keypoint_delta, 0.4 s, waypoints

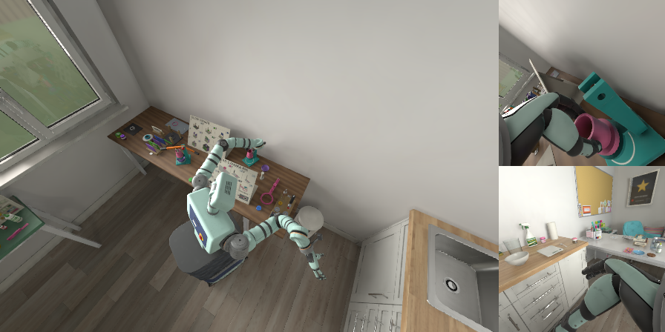R 370 988 117, 74 66 -12, -17 2 -99, 81, tips 13 -10 103, 18 89 104, 3 90 105. L 26 1230 1029, 0 100 -1, 74 -1 -67, 43, tips 14 -9 105, 18 -65 105, 3 -65 106. Base. Camera 1370, 1 82 58, 100 -2 0

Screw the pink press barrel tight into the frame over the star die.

R500500500t500500500 L501500499489501525507500479t501481497i500511498m501508498 B500500500
